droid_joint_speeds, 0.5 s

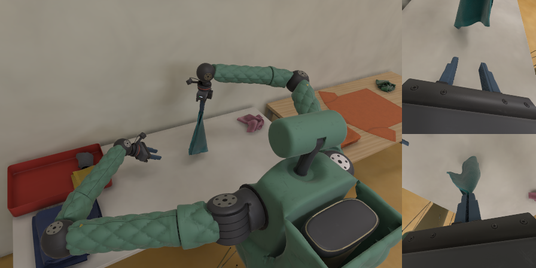R joints 101 31 -86 106 102 -96 29, 709 -9 1199, 0 0 -100, 73 -68 0, 3. L joints 62 66 -72 109 126 -53 -67, 700 249 973, 1 -83 -56, -100 -1 0, 44. Torso joints 705. Base. Camera -257 600 1990, 64 -41 -65, -48 -88 9

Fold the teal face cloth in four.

[0.02, 0.00, -0.03, 0.00, 0.01, 0.01, 0.52, 0.96, -0.03, -0.10, -0.02, 0.01, 0.04, 0.13, -0.01, 0.60, 0.000, 0.000, 0.000, 0.000]
